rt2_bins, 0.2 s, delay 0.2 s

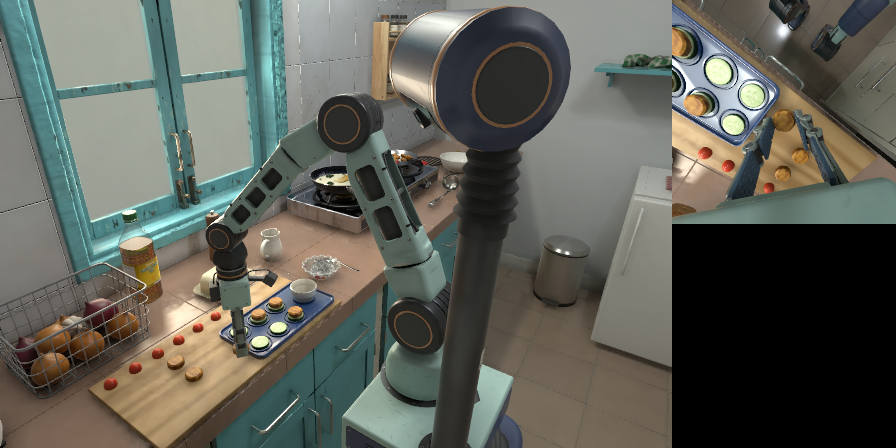R 435 88 78, -1 0 -100, -80 60 1, 38. Base. Camera -209 618 750, 52 -74 -42, -82 -58 0

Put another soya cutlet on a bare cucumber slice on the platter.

0 130 101 127 128 128 128 186 128 128 128
